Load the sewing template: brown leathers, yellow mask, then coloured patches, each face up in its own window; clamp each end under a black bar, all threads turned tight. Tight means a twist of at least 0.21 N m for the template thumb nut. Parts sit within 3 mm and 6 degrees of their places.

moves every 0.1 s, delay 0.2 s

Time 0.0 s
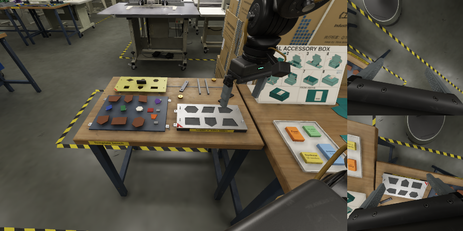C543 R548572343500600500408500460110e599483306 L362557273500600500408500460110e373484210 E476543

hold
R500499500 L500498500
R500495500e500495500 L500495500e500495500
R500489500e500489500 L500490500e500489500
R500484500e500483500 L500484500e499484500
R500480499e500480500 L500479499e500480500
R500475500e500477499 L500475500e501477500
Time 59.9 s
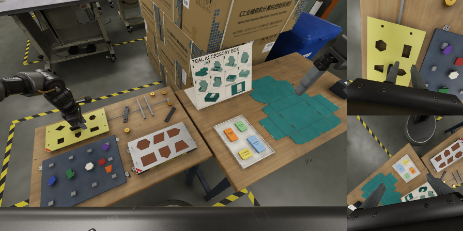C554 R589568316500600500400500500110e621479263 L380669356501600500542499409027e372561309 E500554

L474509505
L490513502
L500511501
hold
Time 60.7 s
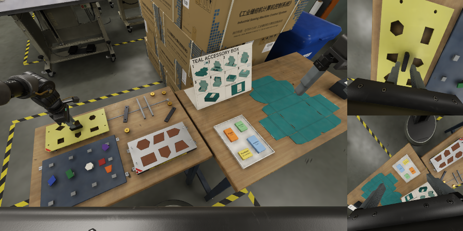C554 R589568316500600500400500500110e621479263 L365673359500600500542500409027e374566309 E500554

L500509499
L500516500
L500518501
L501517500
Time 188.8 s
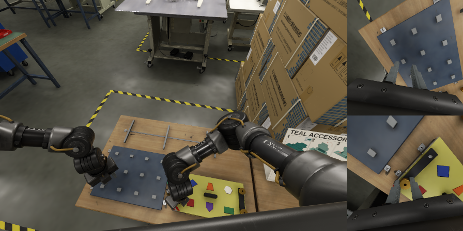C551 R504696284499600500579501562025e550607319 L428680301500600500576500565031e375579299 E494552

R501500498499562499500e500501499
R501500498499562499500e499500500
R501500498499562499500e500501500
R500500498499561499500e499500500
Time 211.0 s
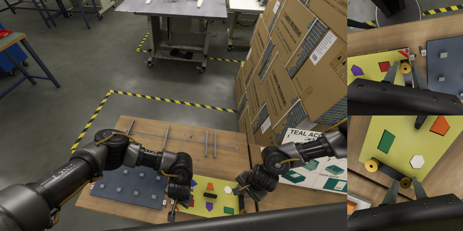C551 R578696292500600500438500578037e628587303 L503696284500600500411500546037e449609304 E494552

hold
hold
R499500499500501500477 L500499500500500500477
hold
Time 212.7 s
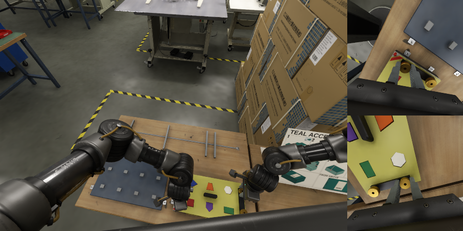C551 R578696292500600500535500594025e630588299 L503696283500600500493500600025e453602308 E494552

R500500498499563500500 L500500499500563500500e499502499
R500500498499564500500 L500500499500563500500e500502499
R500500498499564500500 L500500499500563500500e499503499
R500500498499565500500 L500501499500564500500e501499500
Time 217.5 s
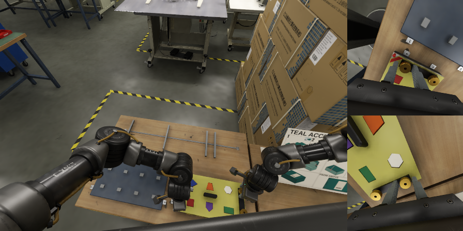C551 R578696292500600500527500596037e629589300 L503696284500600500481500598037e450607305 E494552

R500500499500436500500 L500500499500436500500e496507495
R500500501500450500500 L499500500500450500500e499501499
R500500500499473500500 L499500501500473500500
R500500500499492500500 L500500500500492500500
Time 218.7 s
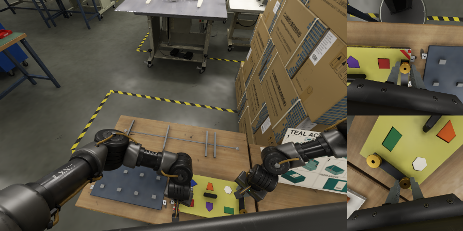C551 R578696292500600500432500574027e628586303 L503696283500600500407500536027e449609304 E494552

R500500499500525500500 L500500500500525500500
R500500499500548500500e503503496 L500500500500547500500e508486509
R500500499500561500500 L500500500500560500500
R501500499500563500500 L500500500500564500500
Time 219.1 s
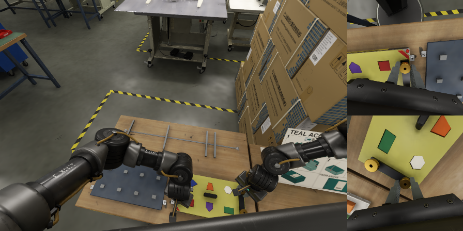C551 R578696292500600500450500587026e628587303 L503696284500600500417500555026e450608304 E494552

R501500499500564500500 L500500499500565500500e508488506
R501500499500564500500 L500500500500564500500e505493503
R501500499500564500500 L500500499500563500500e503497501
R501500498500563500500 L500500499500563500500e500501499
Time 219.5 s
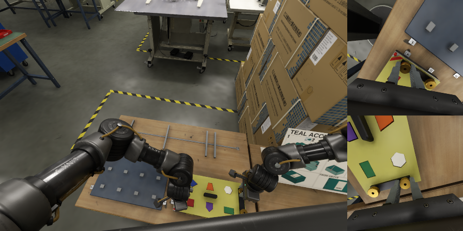C551 R578696292500600500535500594025e630588300 L503696283500600500490500599025e453602308 E494552

R501500498499563500500 L500500499500563500500e499502499
R500500498499564500500 L500500499500564500500e500501499
R500500498500564500500 L500500499500565500500e500502499
R500500498500564500500 L500500499500565500500e499502499
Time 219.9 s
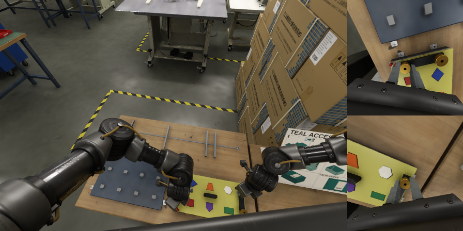C552 R578696292500600500594500533025e631590297 L503696283500600500570500572025e454601308 E494552

R500500498500564500500 L500500499500563500500e502499500
R500500498500564500500 L500500499500564500500e502499500
R499500498500563500500 L500500499500564500500e501500500
R499500498500563500500 L500500499500564500500e501500500
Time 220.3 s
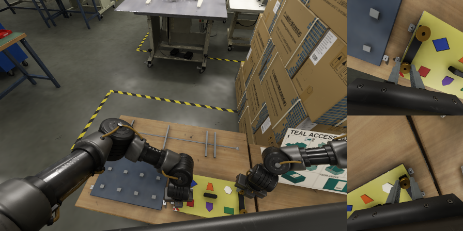C552 R578696292500600500585500447025e632592294 L503696284500600500600500490025e454601308 E494552

R499500498500564501500 L500500499500563500500e500501499
R499500498500564501500 L500500499500564500500e499502499
R499500498500564500500 L499500499500564500500e500500500
R499501499500564500500 L499500499500564500500e500500500
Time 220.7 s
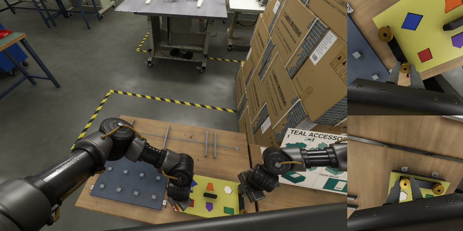C551 R578696292500600500513500401025e633593292 L503696284500600500556500417025e454601308 E494552

R499501499500564500500 L499500499500564500500e499502499
R499501499500564500500 L499500499500564500500e499502499
R499501499500564500500 L499500499500564500500e500500500
R499501500500565500500 L499500499500565500500e500501499
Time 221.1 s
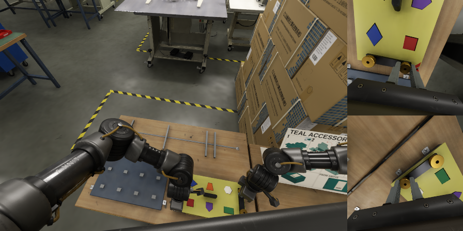C551 R578696292500600500432500427025e633595290 L503696284500600500471500404025e453602308 E494552

R499501500500565500500 L499500500500565500500e503497501
R500501500500559500512 L500500500500559500512
R500501500500539500500 L500500500500539500500
hold
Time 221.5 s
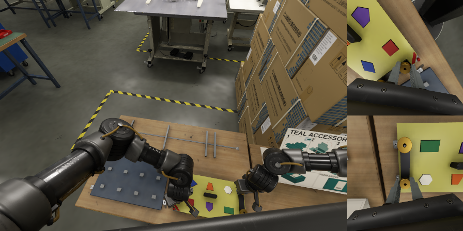C551 R578696292500600500400500507025e634597287 L503697284500600500407500462025e454601308 E494552

R500500500500503500500 L500500500500503500500
R499500500500496500500 L500499500500496500500
R499499500500475500500 L499499500500475500500
R500500500500453500500e499496506 L499500500500452500500
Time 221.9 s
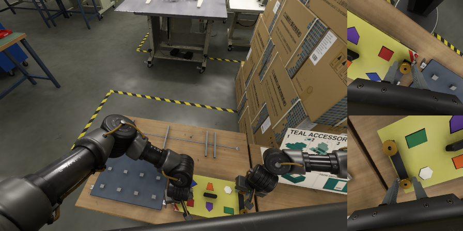C551 R578696292500600500405500530037e634597286 L503697283500600500401500485037e455599309 E494552

R500500500500440500500 L500500500500440500500
R500500501500437500500 L500500500500437500500
R499500500500436500500 L500500500500437500500
R500500500500436500500e499495507 L499501500500437500500e496509494
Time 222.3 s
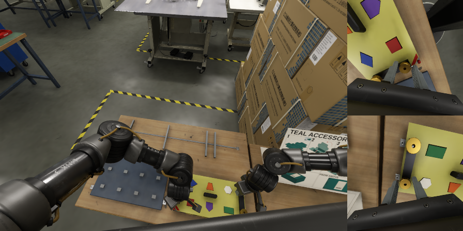C551 R578696292500600500406500467037e634596288 L504696284500600500430500428037e452603307 E494552

R500500499500436500500 L500500499500436500500e501502498
R500499500500437500500 L500500500501436500500e502499500
R500500500500436500500 L500500500500436500500e501500500
R500500501500436500500 L500500500500436500500e502498501
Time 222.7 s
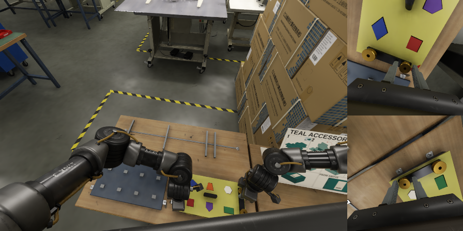C551 R578696292500600500466500406037e633595290 L503696284500600500510500401037e450607305 E494552

R500500499500436500500 L500500500500436500500e500501499
R499499500500436500500 L500500499500436500500e501501499
R499500500500436500500 L500500499500436500500e501499500
R500500500500436500500 L500499500500436500500e500501499
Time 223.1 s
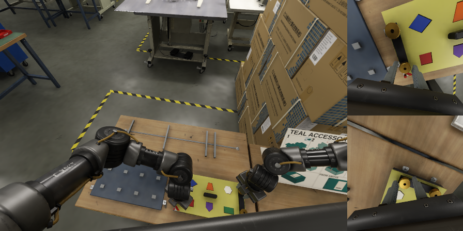C551 R578696292500600500551500414037e632593293 L503697284500600500584500445037e450607305 E494552

R500500500500436500500 L500499500500436500500e500500500
R500500500500436500500 L500500500500437500500e501499501
R500499500500436500500 L500500500500437500500e501500500
R500500500500436500500 L500500500500436500500e500501499
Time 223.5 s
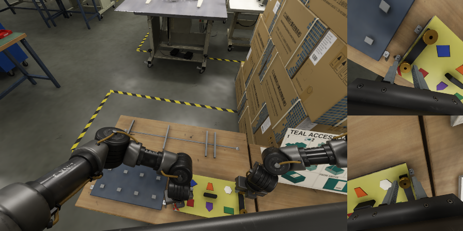C551 R578696292500600500599500486037e631591295 L503696283500600500595500530037e450608305 E494552

R500500499500437500500 L499500500500436500500e501500500
R500500500500437500500 L500500500500436500500e501500500
R499499500500436500500 L500500500500436500500e501499501
R499499500500437500500 L500500500500437500500e500501499
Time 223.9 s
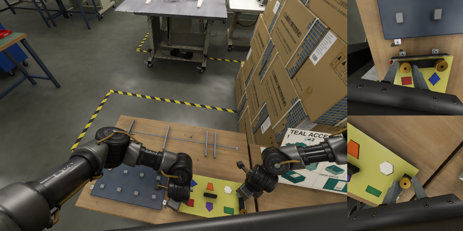C551 R578696292500600500573500568037e630590298 L503696284500600500536500593037e450607305 E494552

R500500499500436500500 L500500500500436500500e500501499
R500500500500436500500 L500500499500436500500e500501499
R500500500499436500500 L500500500500436500500e499502498
R500500500500441500500 L500500500500441500500
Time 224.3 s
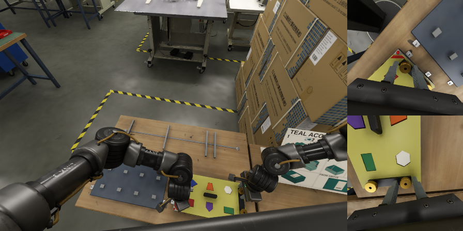C551 R578696292500600500494500600037e629588301 L503696284500600500451500587037e450608305 E494552

R500500500500461500500 L499500500500461500500
hold
hold
hold
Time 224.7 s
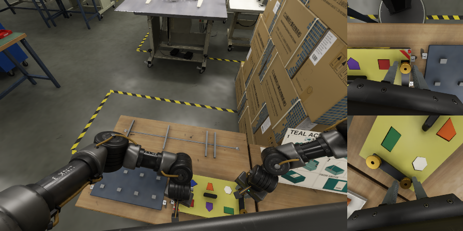C551 R578697292500600500433500574037e627587303 L503697283500600500407500537037e449610303 E494552

R500500500500500500477 L500500500500500500477
hold
hold
hold
R500500499500503500500 L500500500500504500500
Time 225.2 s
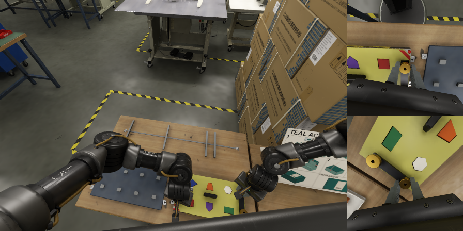C551 R578697292500600500432500574027e627587304 L503697283500600500407500537026e449611303 E494552

R500500499500520500500 L500500500500520500500
R500500499500538500500 L500500500500538500500e506488509
R501500500500549500500 L500500500500548500500
R501500499500551500500e503503495 L500500500500551500500
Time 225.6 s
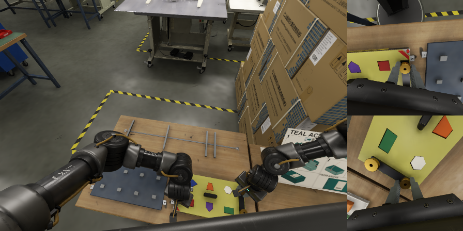C551 R578697292500600500446500584025e628587303 L503697283500600500415500552025e449610303 E494552

R501500499500552500500 L500500500500551500500
R501500499500551500500 L500500500500551500500
R501500499500551500500 L500500500500551500500e506492504
R501500499500550500500 L500500499500550500500e504495502
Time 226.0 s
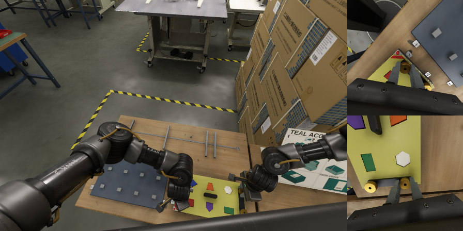C551 R578696292500600500514500599025e629588301 L503697283500600500468500595025e452604307 E494552

R501500498500545500500 L500500499500544500500e500502499
R501500498500539500500 L500500499500539500500
R501500498500536500500 L501500499500536500500e502498501
R501500498500534500500 L500500499500534500500e500501499
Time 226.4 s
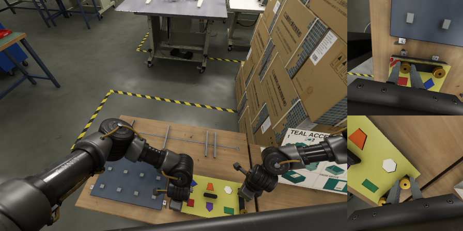C552 R578696292500600500571500570025e630589298 L503696283500600500533500595025e454602308 E494552

R500500498500535500500 L500500499500534500500
R500500498499534500500 L500500499500534500500e500502499
R500500498499535500500 L500500499500535500500e499503498
R500500498500535500500 L500500499500534500500
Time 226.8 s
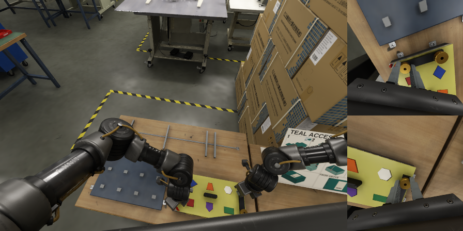C551 R578696292500600500596500529025e631591296 L503696283500600500573500569025e454601308 E494552

R500500497500534500500 L500500499500534500500e500502498
R500500497500534500500 L500500499500535500500
R500500497500534500500e501501498 L500500499500535500500e502499500
R499500498500535500500 L500500499500535500500e500501499
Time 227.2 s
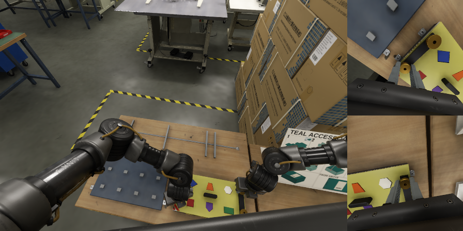C552 R578697292500600500598500481025e631592295 L503697284500600500596500527025e453602308 E494552

R499500498499535501500 L500500499500534500500
R499500498499535501500 L500500499500534500500e500502499
R499500498500535500500 L500500499500535500500e500502499
R499500498500534500500 L500499499500535500500
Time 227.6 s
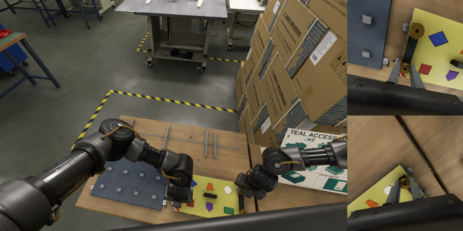C551 R578697292500600500578500438025e632592294 L503697284500600500598500480025e453602308 E494552

R499500498500534500500 L500499499500534500500e502499500
R499500498500533500500 L500499499500533500500e500502499
R499500498500526501500 L500499499500526500500
R499500498500518501500 L499499499500518500500
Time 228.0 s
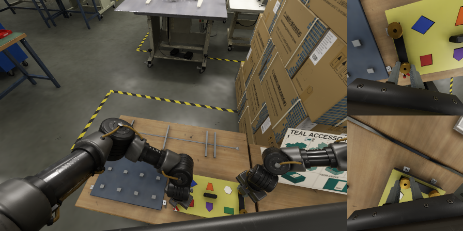C551 R578697292500600500541500409025e632593292 L503697284500600500578500437025e454601308 E494552

R499500498500513500500 L499499499500513500500
R499500498500512500500 L499499499500512500500e500500500
R499500499500512500500 L499499499500512500500e498504498
R499500499500512500500 L499499499500512500500e497505497
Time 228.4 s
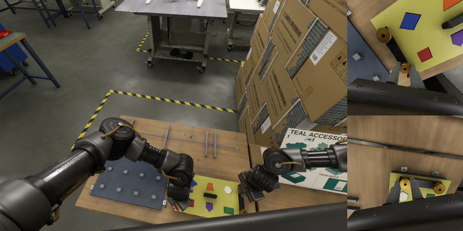C551 R578696292500600500518500402025e633594291 L503697284500600500560500420025e454601308 E494552

R499499499500500500500 L499500499500500500500e500500500
hold
hold
hold
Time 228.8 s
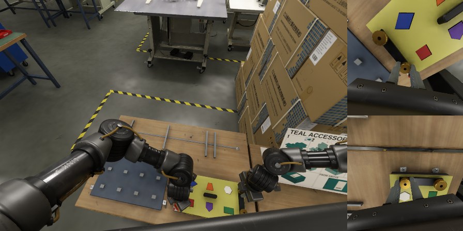C551 R578696292500600500510500400025e633594291 L503697284500600500554500416025e453602308 E494552

hold
L500500499500501500500
L500500499500512500500
L500500499500525500500e499502499
L500500499500532500500
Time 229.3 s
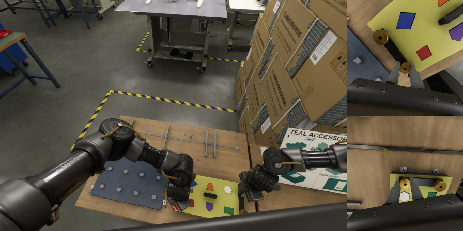C551 R578696292500600500511500401025e633594291 L503697284500600500553500415025e453602308 E494552

R500500500500500500500 L500500500500495500500e501498501
hold
hold
hold
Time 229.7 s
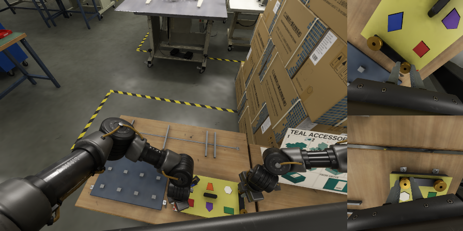C551 R578696292500600500511500401025e633594291 L503697284500600500542500409025e454601308 E494552

hold
R500500500500500500515 L500500499500499500515
hold
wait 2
R500498499 L500498500
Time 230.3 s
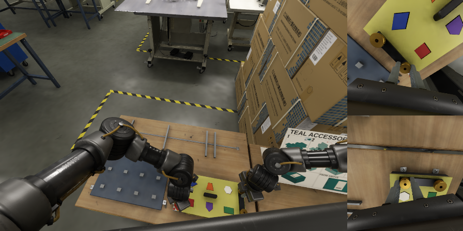C551 R578696292500600500511500401034e633594291 L504697284500600500545500411033e454601308 E494552

R500492499500496500500 L499493501500497500500
R499486500500490500500 L499487501500491500500
R499486498500475500500 L500486501500477500500
R499489496500460500500 L501488503500462500500
